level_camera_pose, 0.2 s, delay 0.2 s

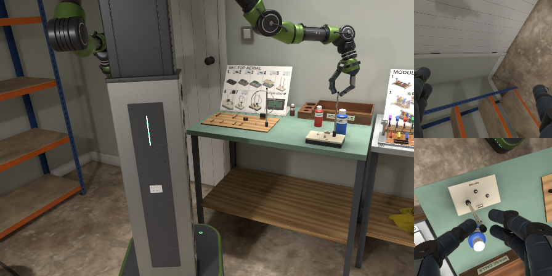R 559 381 1408, -26 96 9, -73 -26 63, 15, tips 0 -17 145, 12 15 147, -12 16 147. L -451 286 1575, 0 50 87, 0 87 -50, 126, tips 0 75 145, 12 -74 147, -12 -74 147. Base. Camera 1367, -2 37 93, 100 6 0
R640595602474596509427474563015t500500500i500500500m500500500 L387571644500550587500587450126t500500500i500500500m500500500 B500500500

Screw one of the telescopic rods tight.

R641595602474596494404475516015t500501500
